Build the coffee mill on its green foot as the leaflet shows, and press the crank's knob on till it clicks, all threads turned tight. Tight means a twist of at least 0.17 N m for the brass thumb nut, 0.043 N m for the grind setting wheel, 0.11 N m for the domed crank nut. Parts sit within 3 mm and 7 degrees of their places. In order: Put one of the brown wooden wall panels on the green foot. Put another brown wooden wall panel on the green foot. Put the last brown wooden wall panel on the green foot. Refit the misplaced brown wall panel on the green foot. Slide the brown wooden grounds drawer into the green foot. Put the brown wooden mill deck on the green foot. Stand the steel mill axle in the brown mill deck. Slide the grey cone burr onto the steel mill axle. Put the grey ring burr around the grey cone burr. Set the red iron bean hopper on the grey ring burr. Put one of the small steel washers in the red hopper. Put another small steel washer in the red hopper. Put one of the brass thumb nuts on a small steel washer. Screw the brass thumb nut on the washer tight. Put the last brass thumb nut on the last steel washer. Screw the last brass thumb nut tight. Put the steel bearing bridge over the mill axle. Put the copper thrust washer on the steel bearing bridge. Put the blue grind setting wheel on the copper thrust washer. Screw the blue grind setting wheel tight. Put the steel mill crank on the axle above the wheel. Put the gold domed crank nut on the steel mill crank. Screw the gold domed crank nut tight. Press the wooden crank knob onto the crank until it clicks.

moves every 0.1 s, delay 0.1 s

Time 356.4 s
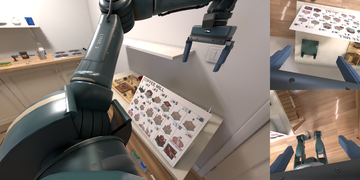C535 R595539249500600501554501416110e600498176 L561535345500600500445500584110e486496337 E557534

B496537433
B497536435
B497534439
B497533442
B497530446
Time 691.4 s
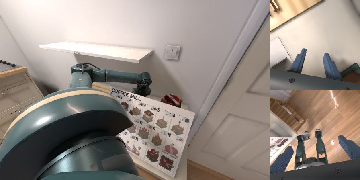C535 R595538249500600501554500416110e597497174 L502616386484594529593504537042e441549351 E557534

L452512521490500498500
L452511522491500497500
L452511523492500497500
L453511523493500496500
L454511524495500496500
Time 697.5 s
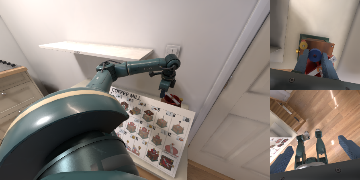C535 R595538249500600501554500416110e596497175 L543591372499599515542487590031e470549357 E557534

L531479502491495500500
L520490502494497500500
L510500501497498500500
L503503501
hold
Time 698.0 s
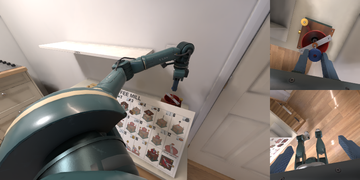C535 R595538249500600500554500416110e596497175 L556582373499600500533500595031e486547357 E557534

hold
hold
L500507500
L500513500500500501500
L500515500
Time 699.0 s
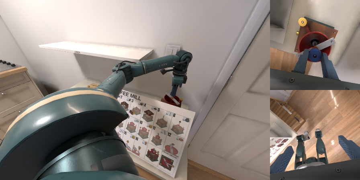C535 R595538249500600501554500416110e596497175 L557592373498600500532500595031e486550356 E557534

L500505500
hold
hold
L500501500
L500503500
L499506500
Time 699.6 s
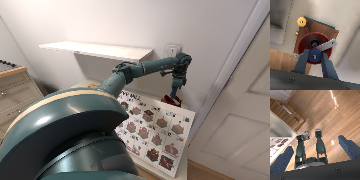C535 R595538249500600501554500416110e596497175 L557594373499600500533500595031e485551356 E557534

L499508500
L500506500
hold
L500502500
hold
L500502500500503500500
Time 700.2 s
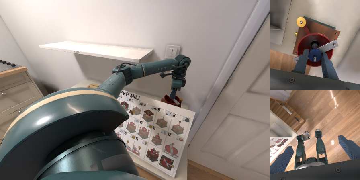C535 R595538249500600501554500416110e596497175 L557596373499600500533500595031e485552356 E557534

L500502500500519500500
L500503500500537500500
L500503500500550500500
L500503500501557500500
L500503500501560500500
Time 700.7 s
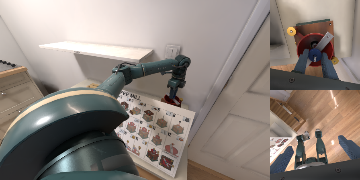C535 R595538249500600501554500416110e596497175 L557596373499600501579500562031e485552357 E557534

L500503501500560500500
L501503501500560500500
L501503501501560500500
L501503500501561500500
L500503500501561500500
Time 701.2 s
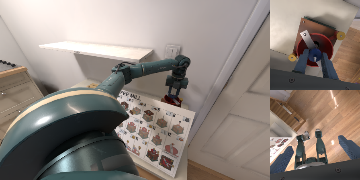C535 R595538249500600501554500416110e596497175 L557596373500600501591501458031e484552357 E557534

L500503500501560500500
L500503500500560500500e497497500
L500503500500560500500
L500503500500560500500
L500503500501560500500
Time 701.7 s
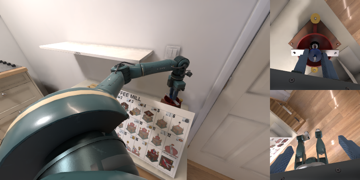C535 R595539249500600501554500416110e597498175 L557598373501600500504500400031e483551357 E557534

L500503500501560500500
L500503501501561500500
L500503501501561500500
L500503501501560500500
L500503500501560500500
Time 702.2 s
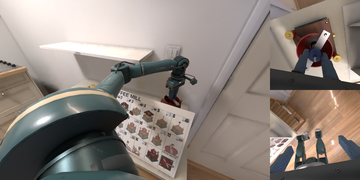C535 R595539249500600501554500416110e597498175 L557598373501600499412500452031e483551357 E557534

L500503500501560500500
L500503500501560500500
L501503501500560500500
L501503501500560500500
L500503500501555500500
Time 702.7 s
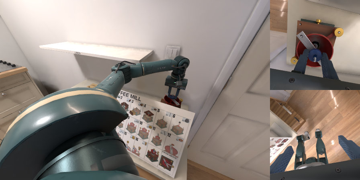C535 R595539249500600501554500416110e597498175 L557598373499600498417500556031e484550357 E557534

L500503500501547500500
L500502500500528500500
L500501500500511500510
L500501500500502500504
hold
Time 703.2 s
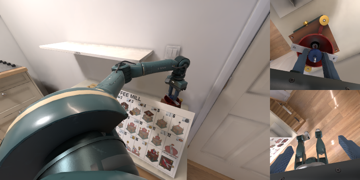C535 R595539249500600500554500416110e597498174 L556598373499600499459500591039e484550357 E557534

hold
hold
hold
L501499500500482500500
L501498500501462500500e499497500
L500498500501450500500
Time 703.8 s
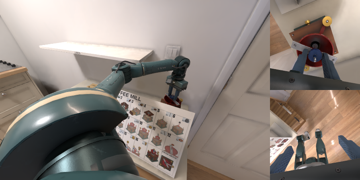C535 R595539249500600501554500416110e597498174 L557598373499600499443500582035e484550357 E557534

L500499500500444500500
L500500500499441500500
L500500500499441500500
L500500500499441500500
L500501500500441500500
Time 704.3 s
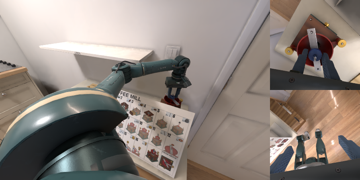C535 R595539249500600500554500416110e597498174 L557597373499600499400499492035e484550357 E557534

L500500500500441500500
L500500500500441500500
L500500500499440500500e500497501
L500500500499440500500
L500499501500441500500
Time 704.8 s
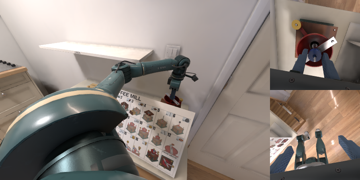C535 R595538249500600500554500416110e597497175 L557596373500600499462499408035e484549357 E557534

L500500500500441500500
L500501499500441500500
L500500500500441500500
L500500501500441500500
L500500500499440499500
